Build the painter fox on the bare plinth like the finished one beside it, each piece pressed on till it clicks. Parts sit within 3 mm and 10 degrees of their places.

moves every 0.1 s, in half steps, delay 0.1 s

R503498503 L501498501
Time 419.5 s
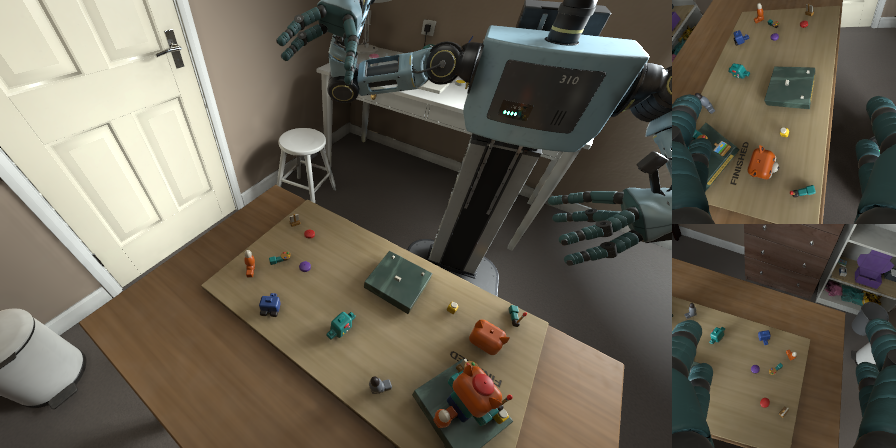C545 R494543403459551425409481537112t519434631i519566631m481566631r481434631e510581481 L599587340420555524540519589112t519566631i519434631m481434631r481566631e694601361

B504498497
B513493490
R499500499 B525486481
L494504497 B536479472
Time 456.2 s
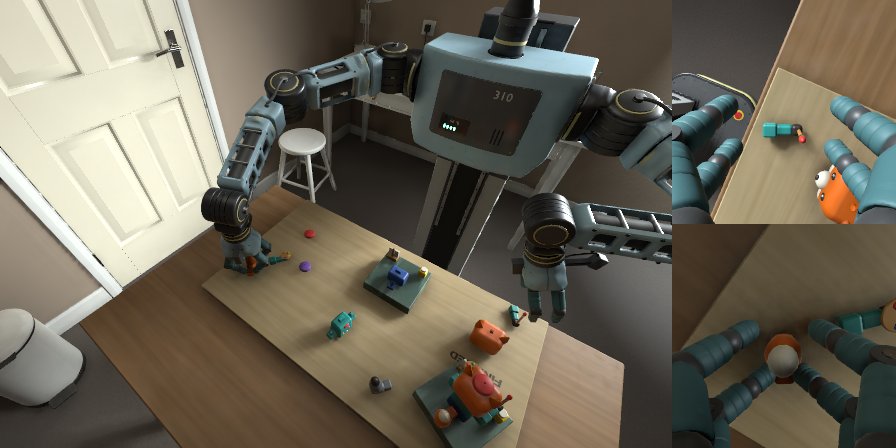C545 R452646366498599515599500512034t519475631i519525631m481514629r481487629e475569429 L607633334535593492478500403064t519540631i519460631m481460631r481540631e663575323

R604452482503412500500
R613462477503398500500
R615472476503390500500
R612478473502386499500
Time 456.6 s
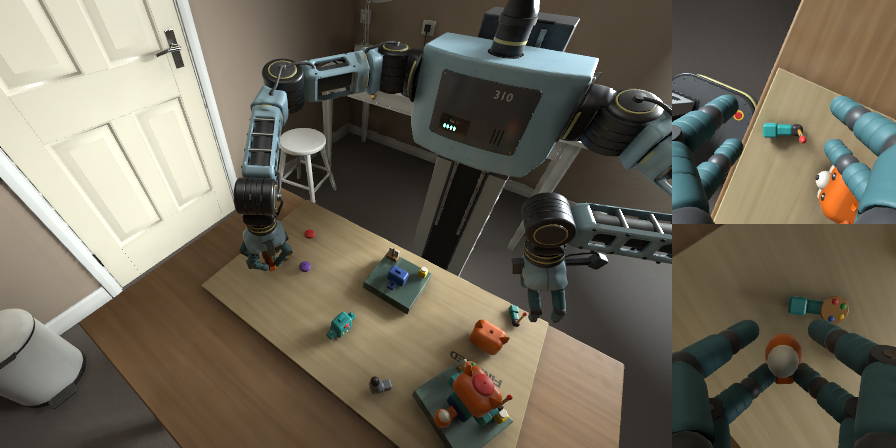C545 R466639363491599514586500552034t519475631i519525631m481514629r481487629e474566430 L607633334535593492478500403064t519540631i519460631m481460631r481540631e663575323

R609482472500386500500
R608484471500386500500e513486471
R609488472501388502500e515484467
R611490471501388502500e518486462 L501500502
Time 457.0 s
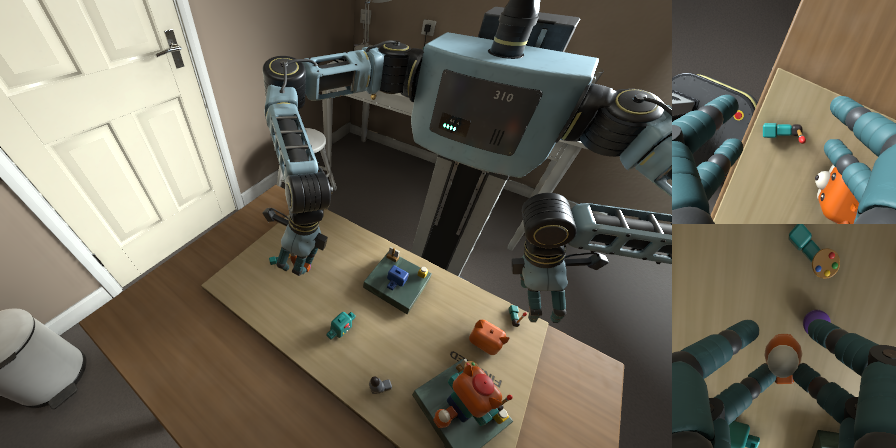C545 R485636358483598506535500594034t519475631i519525631m481514629r481487629e475563427 L607633333535593492478500403064t519540631i519460631m481460631r481540631e663575323

R618492470498388501500e520490461
R622492469498386501500
R632496472498388501500
R638498472498392501500
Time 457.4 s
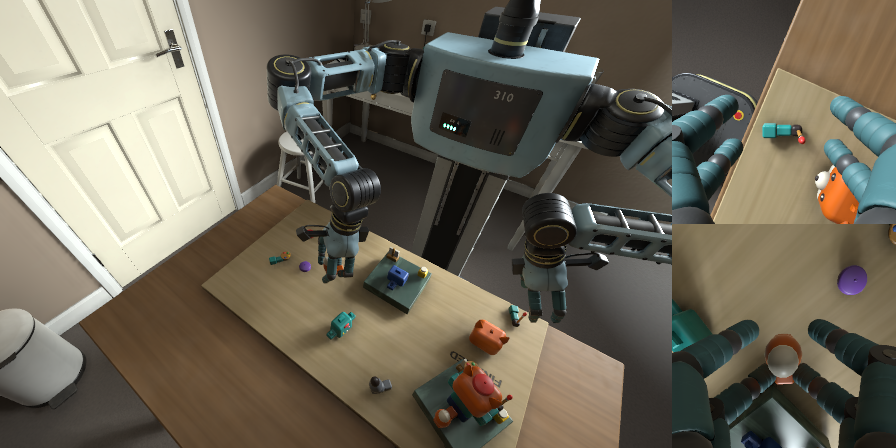C545 R504635352481598495470499595034t519475631i519525631m481514629r481487629e478561420 L607633333535593492478500403064t519540631i519460631m481460631r481540631e663575323

R633502476499406498500
R618506480499426498500
R587514486499450498500
R553518492499470498500
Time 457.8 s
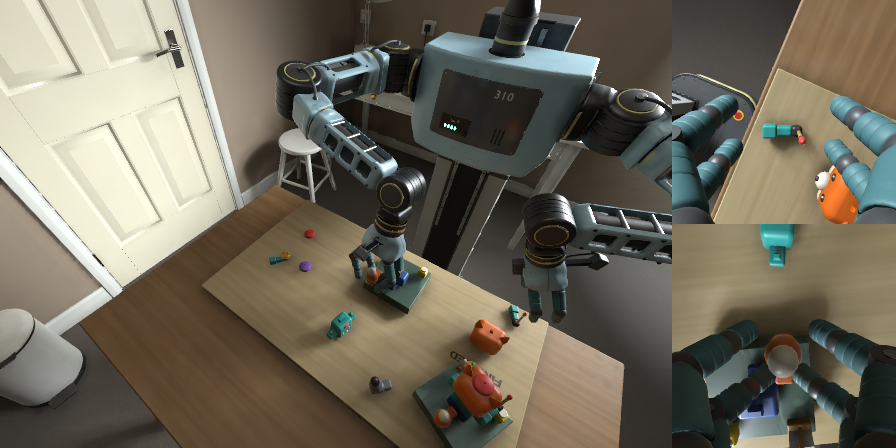C545 R527635347486598485423499564034t519475631i519525631m481514629r481487629e485561411 L608633333535593492478500403064t519540631i519460631m481460631r481540631e663575323

R524514498
hold
hold
hold
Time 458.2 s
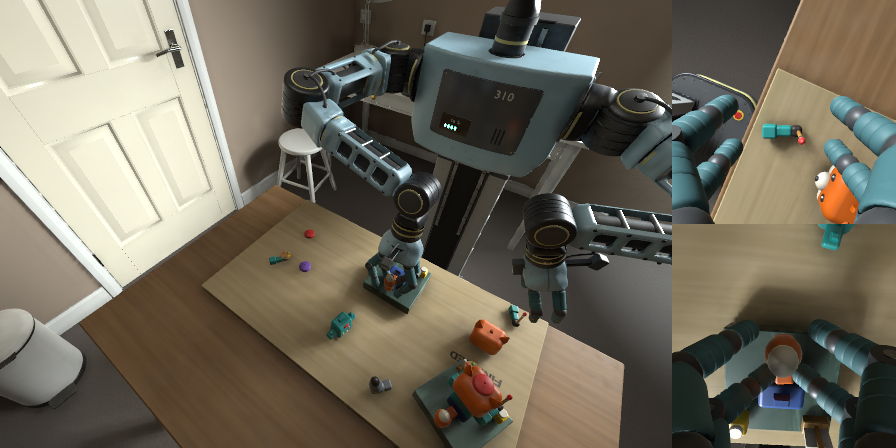C545 R534638346489598483415499553034t519475631i519525631m481514629r481487629e487563407 L608633333535593492478500403064t519540631i519460631m481460631r481540631e663575323

hold
hold
hold
R497500503
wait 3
R500502503497506500500
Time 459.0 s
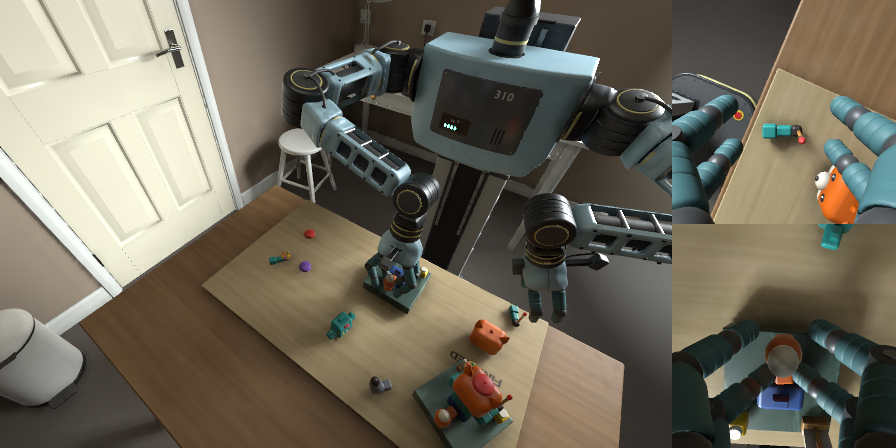C545 R533638346489598483415500553034t519475631i519525631m481514629r481487629e487563407 L608633333535593492478500403064t519540631i519460631m481460631r481540631e663575323

R498506501497512500500
R498508501
R498508501
R500510503
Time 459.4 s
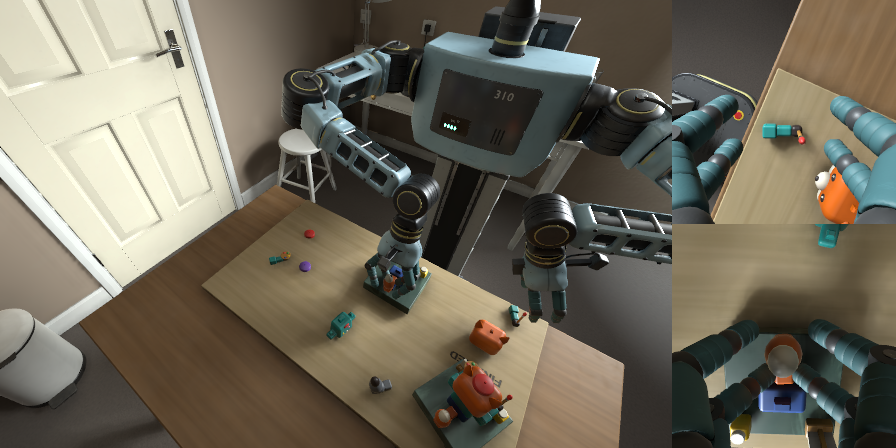C545 R533639346488598483418500557034t519475631i519525631m481514629r481487629e487564407 L608633333535593492478500403064t519540631i519460631m481460631r481540631e663575323

R500512503
R500514503
R500516503
R500516503
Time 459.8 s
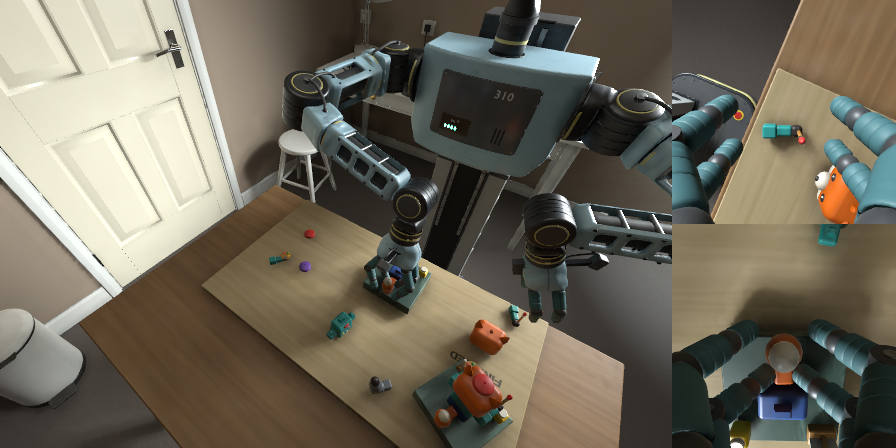C545 R533641346488598483418500557034t519475631i519525631m481513629r481487629e488565407 L608633333535593492478500403064t519540631i519460631m481460631r481540631e663575323

R498514501
hold
hold
R498502501
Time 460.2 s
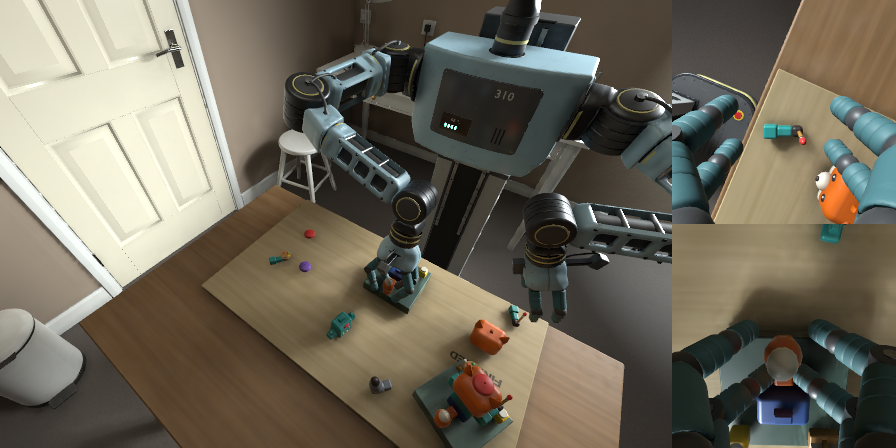C545 R533642346488598483418500557034t519475631i519525631m481513628r481487629e488566407 L608633334535593492478500403064t519540631i519460631m481460631r481540631e663575323

R500496503
R498494504
R500492503
hold
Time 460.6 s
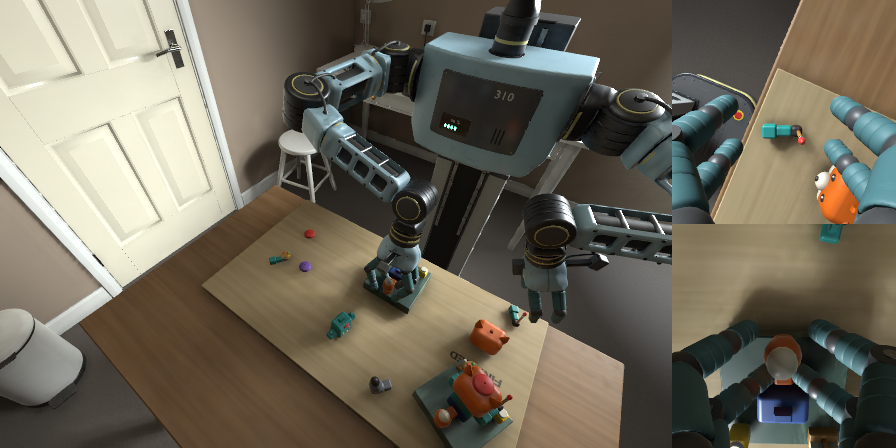C545 R533641346488598483418500557034t519475631i519525631m481513628r481486629e488565407 L608633333535593492478500403064t519540631i519460631m481460631r481540631e663575323

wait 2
R500498503m500492497r500508497
Rm500500499r500501500
R500500503t500498500i500502500m500502500r500498500
R498496501t500495500i500505500m500504500r500496500
R498480501t500489500i500511500m500516501r500484500
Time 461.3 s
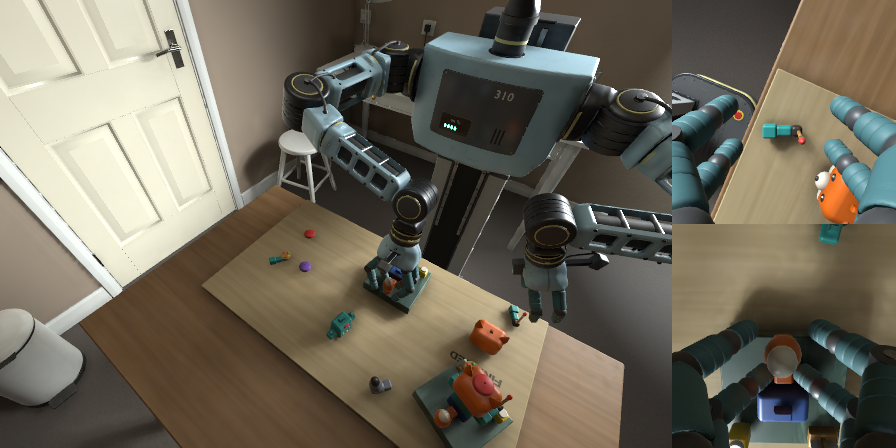C545 R533641346488598483418500557036t519474631i519526631m481515629r481484630e488565407 L608633333535593492478500403064t519540631i519460631m481460631r481540631e663575323

R498458501t500491500m500519502r500480501
R496444501498502501500r500484501
R486440493497504503500m500509501
R463450476492508506500
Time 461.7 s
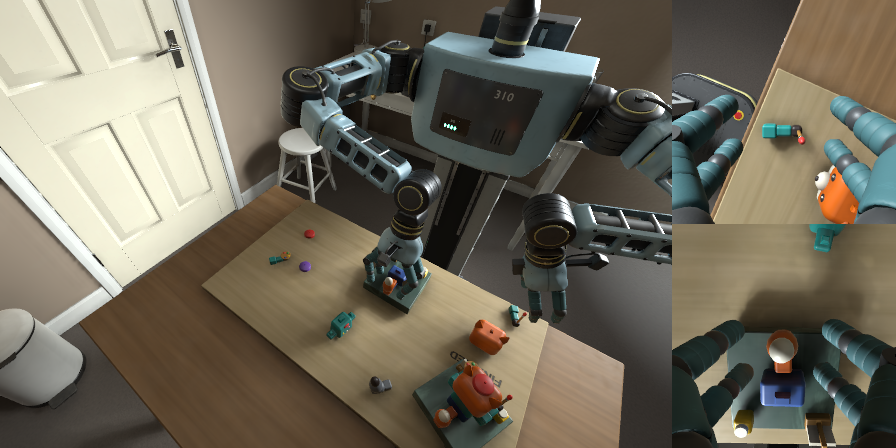C545 R533635346488598482418500558055t519464631i519535631m481532631r481466631e487563408 L608633333535593492478500403064t519540631i519460631m481460631r481540631e663575323

R435464455489512512500e498476504
R408484435483518517500m500502500e503486497
R394500424478522521500
R396516427477520522500m500501500
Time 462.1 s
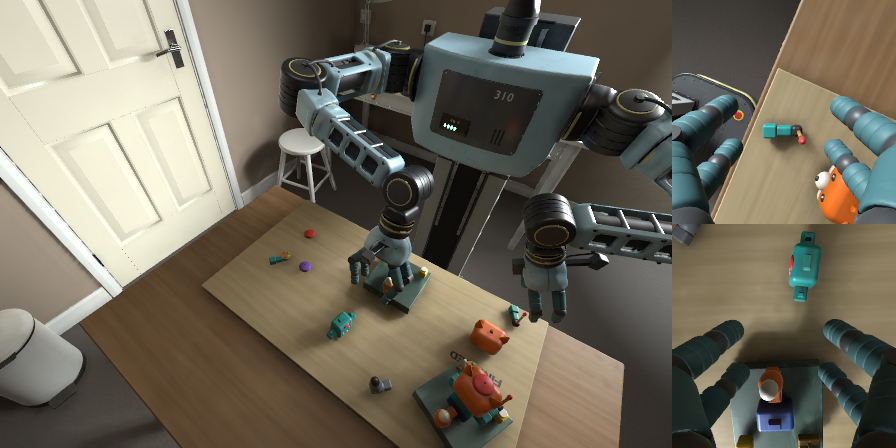C545 R521629337480595477423499564055t519464631i519536631m481535631r481465631e486559409 L608633333535593492478500403064t519540631i519460631m481460631r481540631e663575323

R407526434478518521500
R431532453483512514500
R453532468488508510500
R476524486
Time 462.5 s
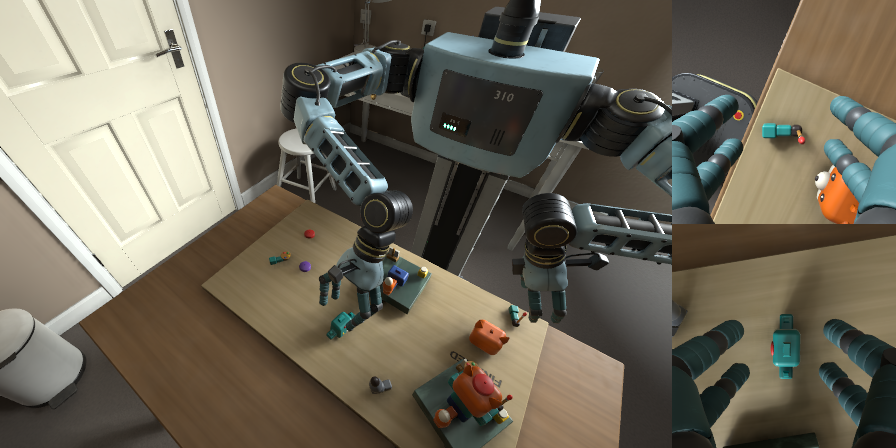C545 R506634326467589469430499572056t519464631i519536631m481536631r481464631e488562407 L608633333535593492478500403064t519540631i519460631m481460631r481540631e663575323

hold
hold
hold
hold
hold
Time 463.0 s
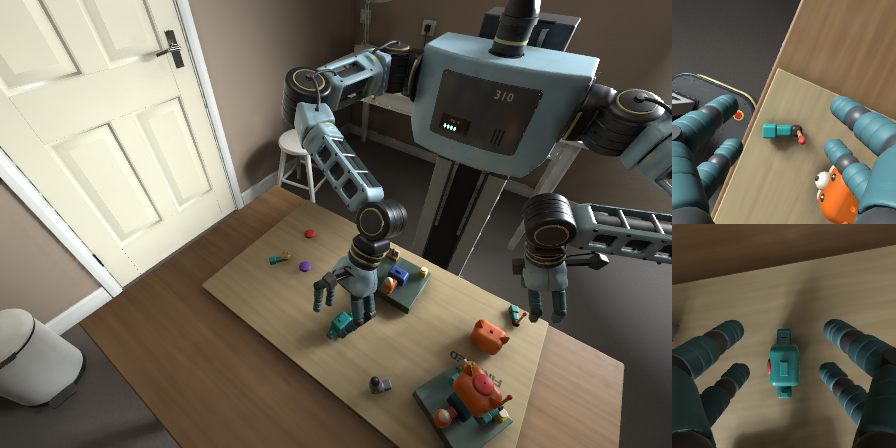C545 R504636325466588468430500572056t519464631i519536631m481536631r481464631e488563407 L608633333535593492478500403064t519540631i519460631m481460631r481540631e663575323

R500516503t500503500i500495500m500495500r500505500
R500532503t500513498i500480497m500480497r500520497
R500544503t500505499i500492499m500492499r500507499
R500546503t500516496i500477493m500477493r500522494
R500540503t500496501i500508501m500507501r500492501
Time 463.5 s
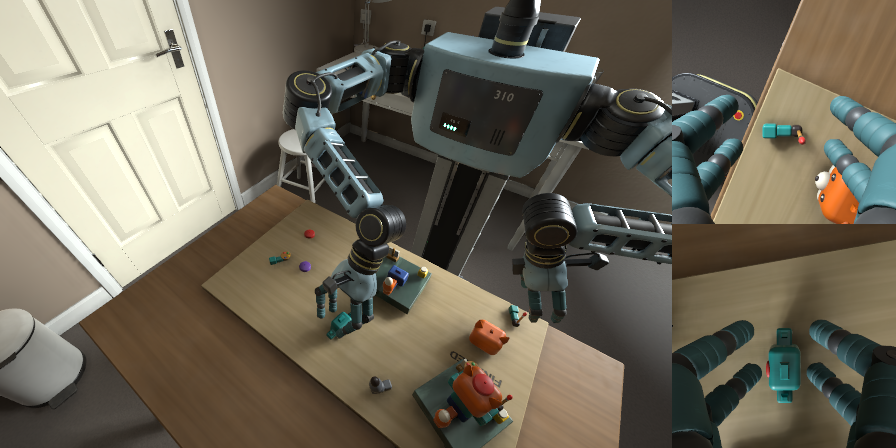C545 R504640325466588468430499572035t519472630i519524630m481524630r481476630e489565406 L608633333535593492478500403064t519540631i519460631m481460631r481540631e663575323

R500532503i500510502m500510502r500490502
R501526504m500514503r500486503
R498510501m500507501r500494501
Rm500502500
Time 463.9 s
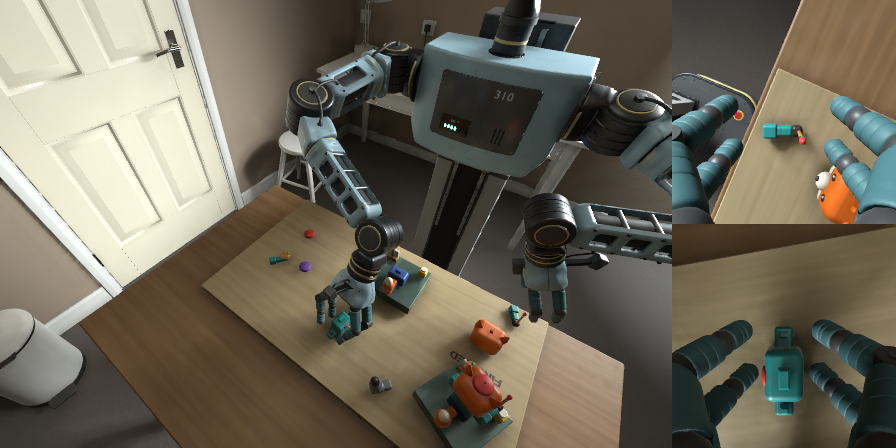C545 R504646325466588468430499572043t519470631i519529631m481530631r481470631e489568405 L608633333535593492478500403064t519540631i519460631m481460631r481540631e663575323

hold
Rr500501500
hold
Rm500490501r500510501
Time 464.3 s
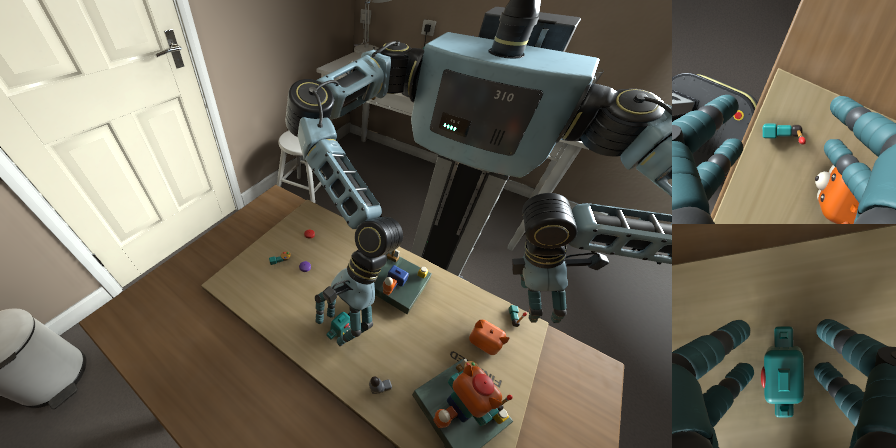C545 R504646325466588468430500572046t519469631i519531631m481532631r481468631e489568405 L608633333535593492478500403064t519540631i519460631m481460631r481540631e663575323

Rm500484497r500516497
Rm500483496r500517496
Rm500484495r500516495
Rm500484494r500516494
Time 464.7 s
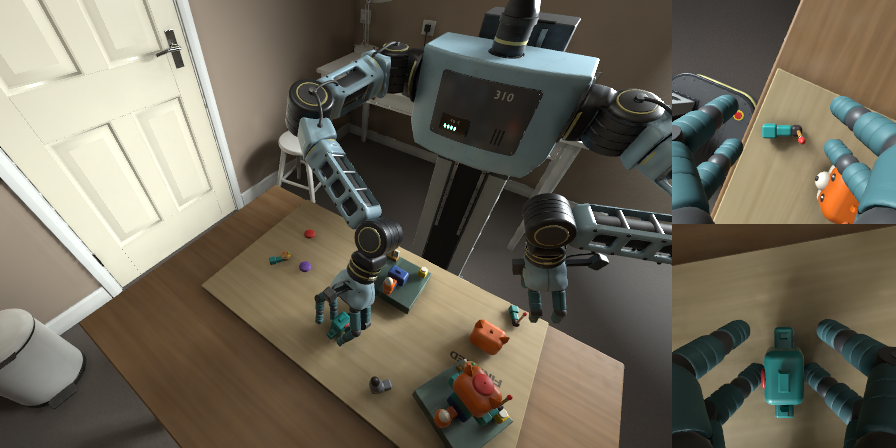C545 R504646325466588468430500572046t519469631i519531631m481521630r481479630e489568405 L608633333535593492478500403064t519540631i519460631m481460631r481540631e663575323

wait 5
R503478503499494498500
R504454505499484498500
R513422510500460500500
R524398517500438500500
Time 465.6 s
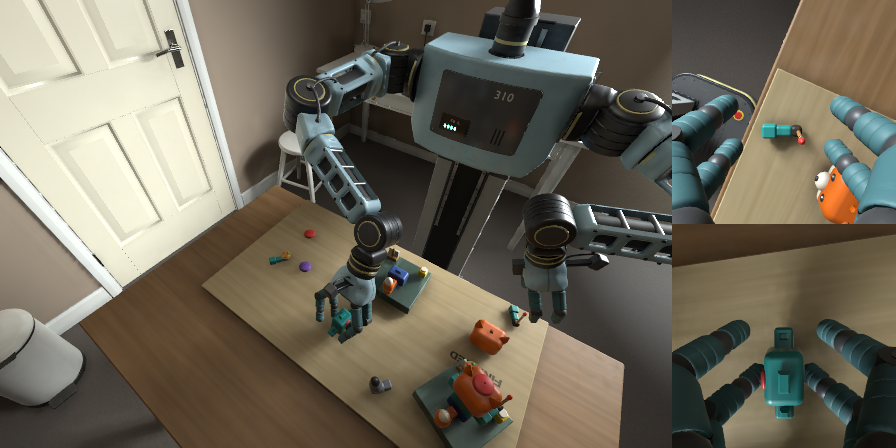C545 R505640325469588465424500565046t519469631i519531631m481521630r481479630e487565408 L608633333535593492478500403064t519540631i519460631m481460631r481540631e663575323

R543392530500416500500e457434561
R556398540500404500500
R570414551499396498500
R578430557499394498500
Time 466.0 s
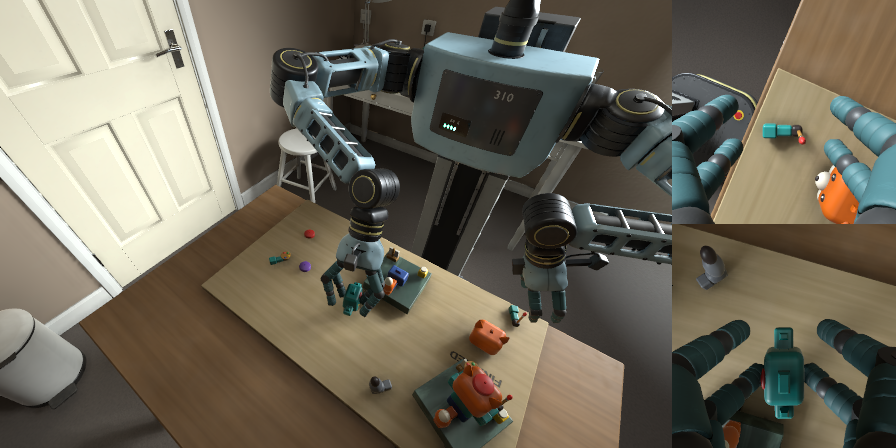C545 R512625330487588455404499527046t519469631i519531631m481520630r481479630e481557416 L608633333535593492478500403064t519540631i519460631m481460631r481540631e663575323

R586448567499394498500
R591466570499394498500
R596490576500396500500
R595512578502400499500
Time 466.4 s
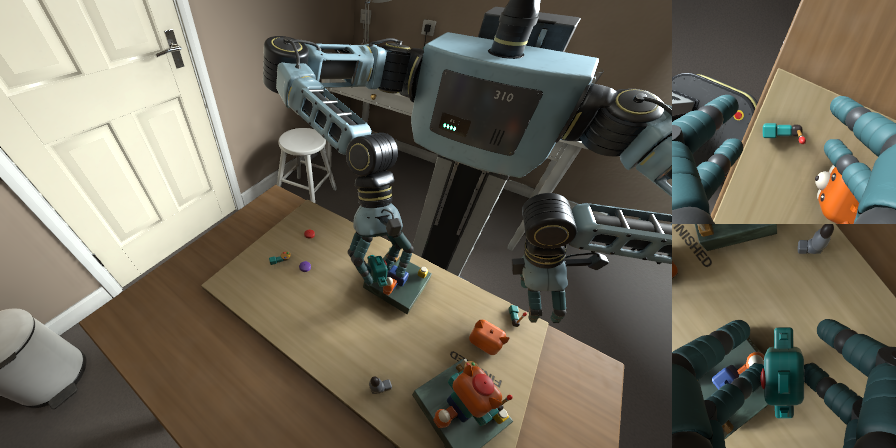C545 R527617340515588456406499466046t519469631i519531631m481520630r481479630e476553426 L607633333535593492478500403064t519540631i519460631m481460631r481540631e663575323

R583538569502412499500
R566558555500426497500e499534493
R539562535500448497500
R521552519500468497500
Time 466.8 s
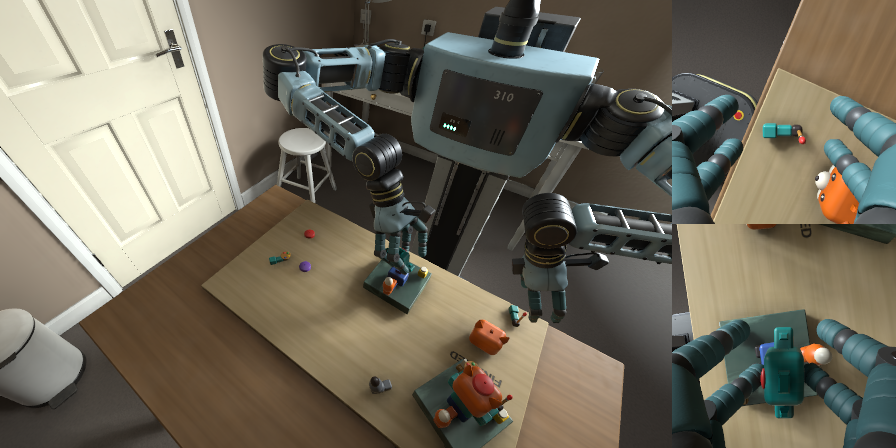C545 R542625352535588470436499423046t519469631i519531631m481520630r481479630e475559427 L607633333535593492478500403064t519540631i519460631m481460631r481540631e663575323

R508532509
R504516505500494500500
hold
hold
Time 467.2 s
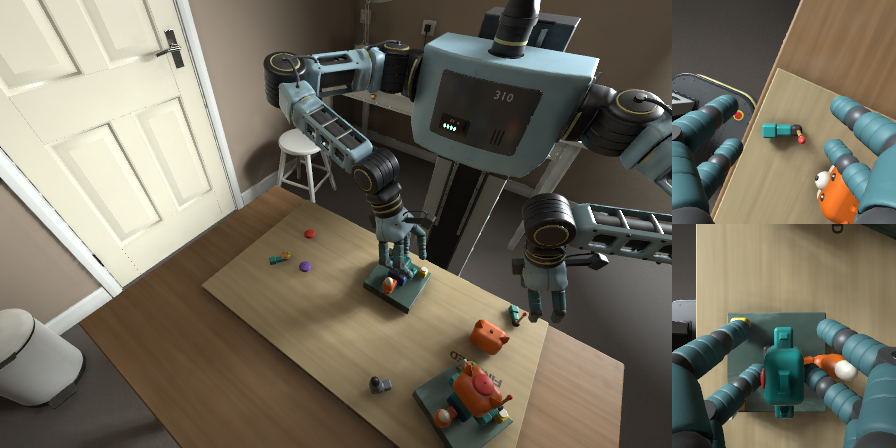C545 R543629353538588472441500419046t519469631i519531631m481520630r481479630e476561426 L607633333535593492478500403064t519540631i519460631m481460631r481540631e663575323

hold
R500504503503500503500 L501522504
R503508503504500505500 L502546506
R503514503 L502568506500498500500
R503516503 L501572504
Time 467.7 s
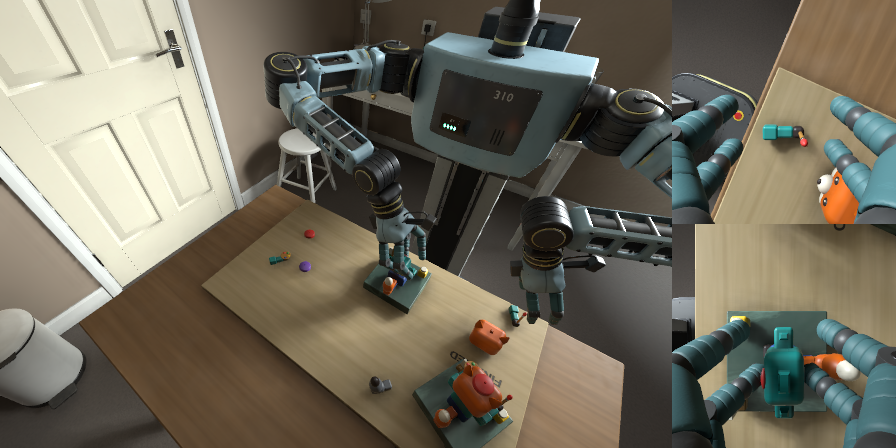C545 R543630353537589473441500419046t519469631i519531631m481520630r481479630e476561425 L608636334535593492478500403064t519540631i519460631m481460631r481540631e663576323

R501518502 L501562504
R501520502 L501546504
R503518500 L501526504
R503518500
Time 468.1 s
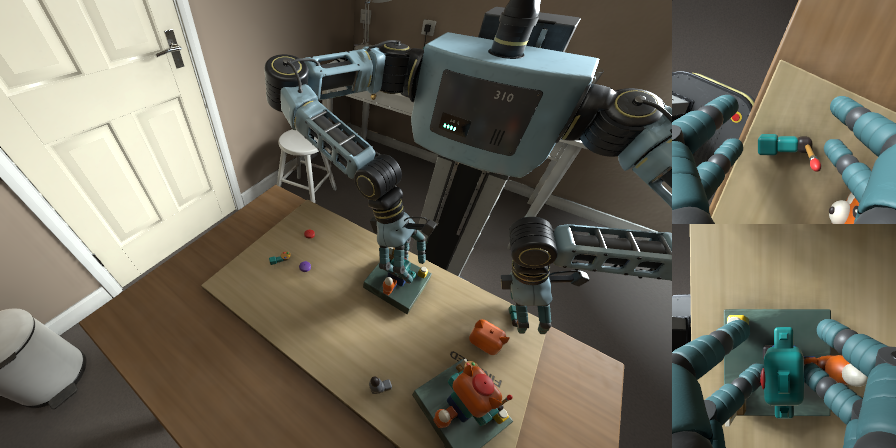C545 R543633353536589474441500419046t519469631i519531631m481520629r481479630e476562424 L608647334536593493478500402064t519540631i519460631m481460631r481540631e661580324

R503516500
hold
R500504503
R498494504
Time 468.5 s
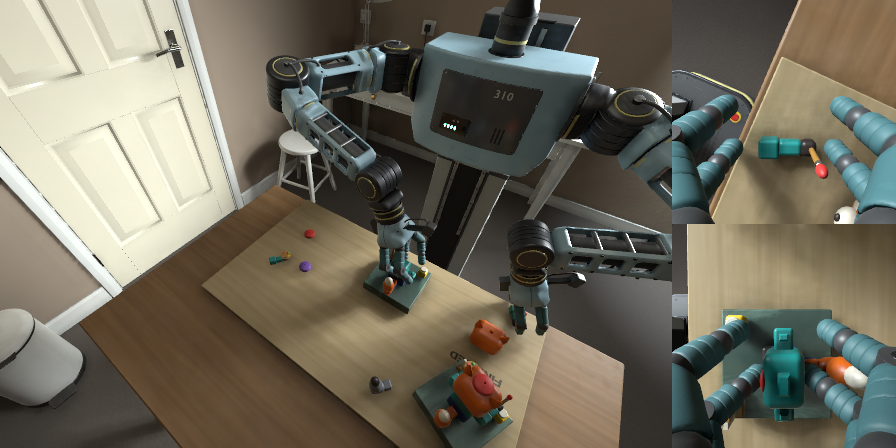C545 R543634353536590474441500419046t519469631i519531631m481520629r481479629e477563423 L608649334535593492478500402064t519540631i519460631m481460631r481540631e661581324

R498490504
R498490504
R500490503
hold
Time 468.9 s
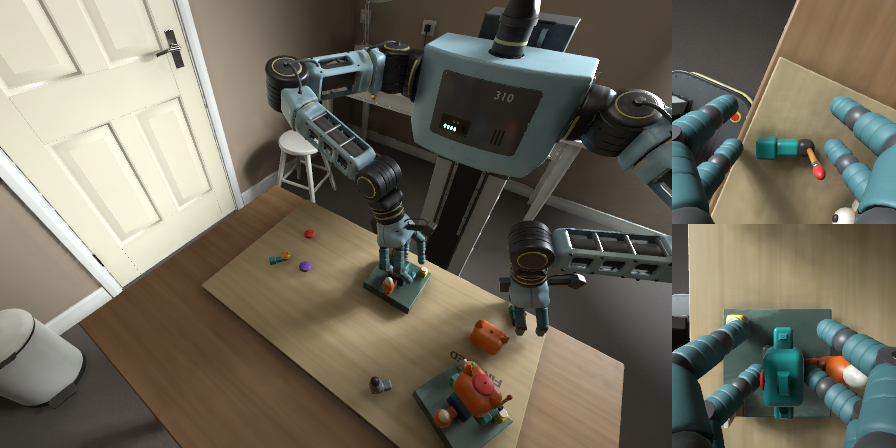C545 R543633353536590474441500419046t519469631i519531631m481520629r481479629e476563424 L608649334535593493478500402064t519540631i519460631m481460631r481540631e661581324

hold
hold
Lm500513500r500487500
L501500502m500510502r500490502
Lm500517498r500483498
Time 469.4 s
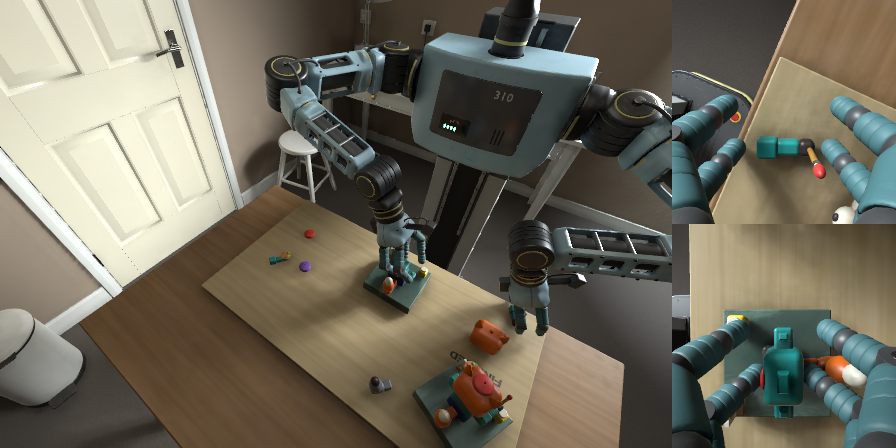C545 R543633353536589474441500419046t519469631i519531631m481520629r481479630e476563424 L608649334535593492478500402064t519540631i519460631m481465631r481535631e661581324

Lm500517497r500483497
Lm500517496r500483496
Lm500517496r500483496
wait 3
Rm500511500r500489500
Rm500510499
Rm500510499r500490499
